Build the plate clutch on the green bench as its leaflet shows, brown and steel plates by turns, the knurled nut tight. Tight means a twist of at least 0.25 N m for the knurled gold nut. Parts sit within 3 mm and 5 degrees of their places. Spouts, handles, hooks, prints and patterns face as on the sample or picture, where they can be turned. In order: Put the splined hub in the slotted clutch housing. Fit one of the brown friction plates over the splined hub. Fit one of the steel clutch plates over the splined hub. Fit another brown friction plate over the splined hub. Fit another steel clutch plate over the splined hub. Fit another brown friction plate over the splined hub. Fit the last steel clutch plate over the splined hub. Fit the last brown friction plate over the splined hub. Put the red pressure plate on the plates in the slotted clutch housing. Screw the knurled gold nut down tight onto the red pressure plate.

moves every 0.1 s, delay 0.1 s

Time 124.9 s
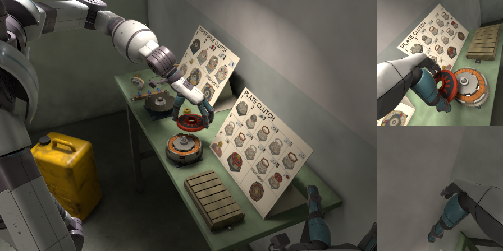C537 R578643376544489589588524459119t521486652i530630654m506630655e432701363 L501711539501600500405501530106t521505653i534379654m509379655e400643634

L497500490
hold
hold
hold
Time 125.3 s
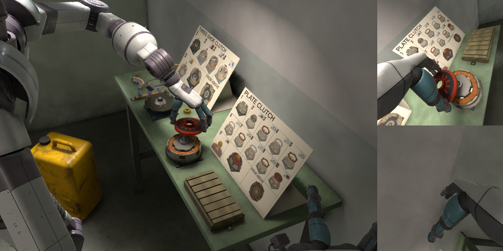C537 R578643376544489589588524459119t521486652i530630654m506630655e432701363 L501711537501600500405501530106t521505653i534379654m509379655e401643633

hold
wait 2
L496499491501500499500
L492498482503500498500
L488498474505500498500
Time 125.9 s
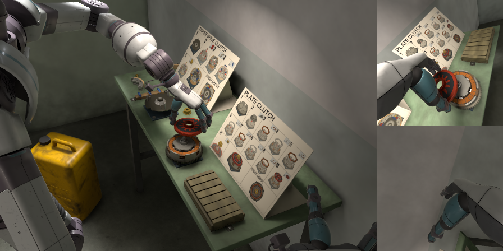C537 R578643376544489589588524459119t521486652i530630654m506630655e432701363 L499710534502600501405502530106t521505653i534379654m509379655e402645632

L488500472505500498500
L491508479503500498500
L495515489502500499500
L498516496e503507496
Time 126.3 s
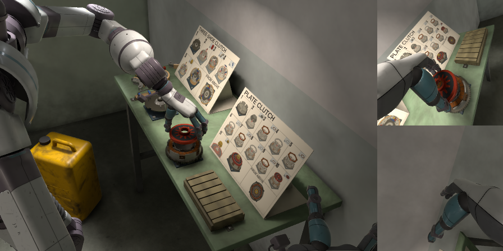C537 R578643376544489589588524459119t521486652i530630654m506630655e432701363 L496713525505600506405503530106t521505653i534379654m509379655e407650628

L499513499e501504498
L500511501e499503499
L500510500t501485502i499509502
L500510500
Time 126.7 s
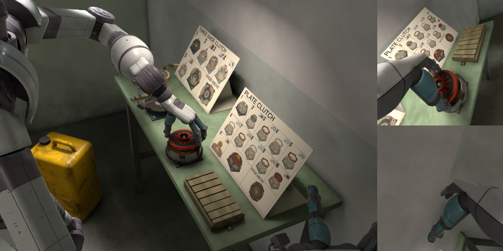C537 R578643376544489589588524459119t521486652i530630654m506630655e432701363 L496719525505600507405502530106t521505653i534379655m509379655e407652628

L500510500
hold
L500503500m500503500
Lt500488501i500506500m500502500
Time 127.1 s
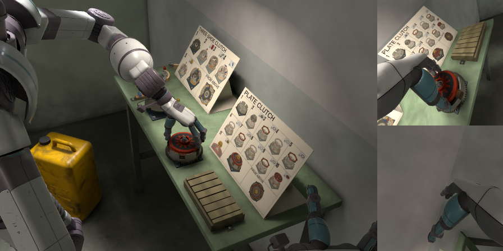C537 R577643376544489589588524459119t521486652i530630654m506630655e432701363 L495721525505600506405503530101t521503654i533381655m509383655e406653627

Lt500493501i500503500m500499500
L500503500t500497500i500502500m500498500
L500504500t500499500i500501500m500499500
Lt500499500i500500501m500501500
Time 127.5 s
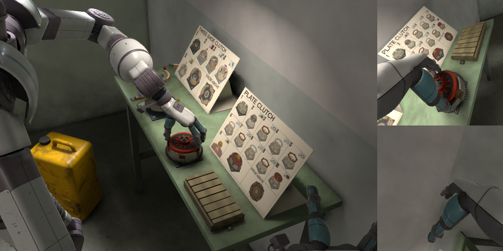C537 R577643376544489589588524459119t521486652i530630654m506630655e432701363 L495721525506600506405504530103t521504653i533380655m509382654e406653627

L500502500t500500501i500500501m500500501
L500498500t500501501i500500501
L500494500i500499500m500499500
L500490501t500502500i500497500m500497500
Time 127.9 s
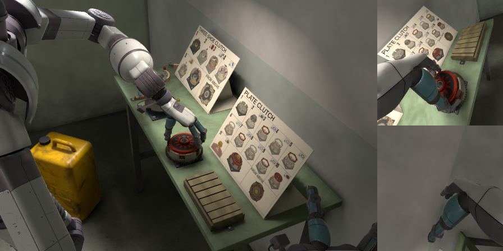C537 R578643376544489589588524459119t521486652i530630654m506630655e432701363 L496720525505600506405503530105t521506654i533379656m509381655e406653627

L500484501t500506498i500494499m500491499
L500479500t500507498i500494499m500489500
L500479500i500495499e504488503
L500483500e504489502
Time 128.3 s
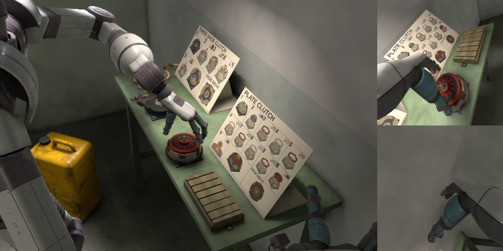C537 R577643376544489589588524459119t521486652i530630654m506630655e432701363 L496712525505600507405503530119t521512652i534371654m509370655e407649628

L500491500
hold
hold
hold
L500499510500503500500t500499500i500501500m500502499
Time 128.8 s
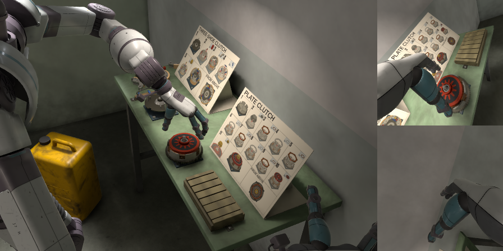C537 R578643376544489589588524459119t521486652i530630654m506630655e432701363 L495710525505600507405502530119t521513652i533373654m509370655e407648629

L501499522499507500500t500496501i500505500m500505500
L502500535499511501500t500493501i500507500m500508500
L501500543498513501500t500491501i501506499m500510500
L502499547498515500500t500489500m500511500
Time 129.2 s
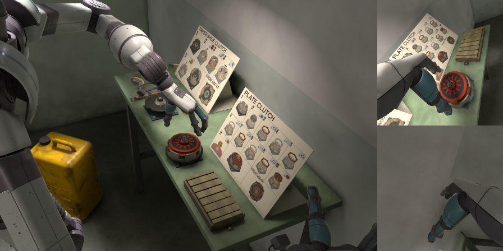C537 R577643376544489589588524459119t521486652i530630654m506630655e432701363 L496710535505600506409502541108t521507653i533381656m509377655e398641635

L502500548498515501500t500489500i500505499m500511500e471472516
L503500548498515501500t500489500i500507499m500510500e476473513
L503499548498515501500t500490500i500509500m500510500
L503500548498515501500t500489500i500510500m500510500
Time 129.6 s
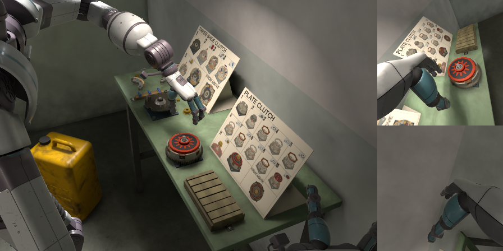C537 R577643376544489589588524459119t521486652i530630654m506630655e432701363 L497710555505600502420503560083t521493653i534390655m509391654e387630641

L503499548498515501500t500489500i500510500m500511500
L502500548499515501500t500490500i500511500m500511500
L502500547499516501500t500491500i500511500m500511500
L503501547499516501500t500492500i500505500m500505500
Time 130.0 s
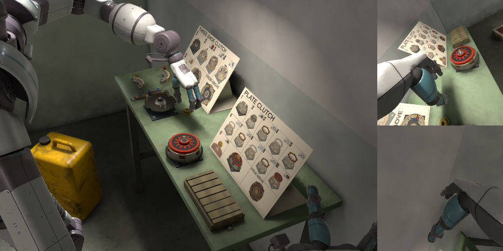C537 R577643376544489589588524459119t521486652i530630654m506630655e432701363 L498709575505600499435504576057t521480653i534403655m509404655e382628643

L503504545499516501500t500498500i500505500m500504500
L502515540499515501500t500498500i500504500
L502524533499514501500t500500499i500501500m500501500e513510495
L501526524499511501500t500494499i500503499m500503499
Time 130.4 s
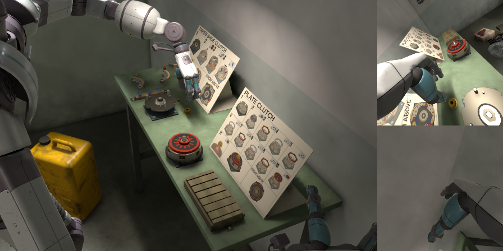C537 R577643376544489589588524459119t521486652i530630654m506630655e432701363 L499713593503600496454505588046t521476653i534410655m509410654e384632641

L501519515500508501500t500498500i500501500m500501500
L500511507t500497500i500503500m500502500
Lt500501500i500499500m500499500
Lt500501500i500499500m500499500
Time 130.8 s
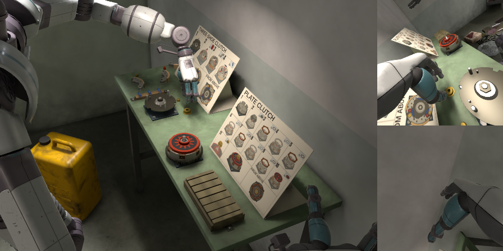C537 R578643376544489589588524459119t521486652i530630654m506630655e432701363 L500720599502600495462506592040t522472653i534412655m509412654e387635640

hold
hold
hold
hold
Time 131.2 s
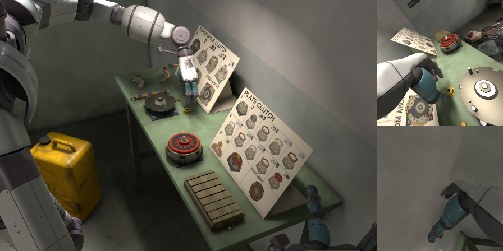C537 R577643376544489589588524459119t521486652i530630654m506630655e432701363 L500720598502600495462505592042t521473653i534411655m509411654e387634640

hold
L500510500
L500520499
L499528498
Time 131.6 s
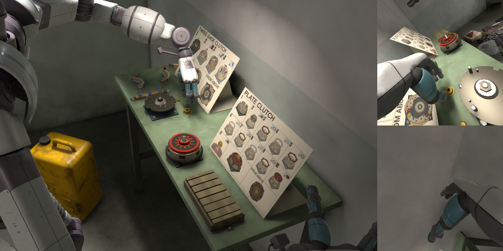C537 R577643376544489589588524459119t521486652i530630654m506630655e432701363 L500724598502600495462505592042t521473653i534411655m509411654e388636639

L500529499500501500500
L500525499
L500520499e505506498
L500515500e503503499
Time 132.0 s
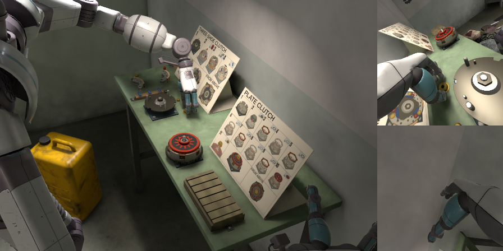C537 R578643376544489589588524459119t521486652i530630654m506630655e432701363 L500734598502600495463505593042t521473653i534411655m509411654e390641638

L499513500e502504498
L500508500
hold
Lt499500501
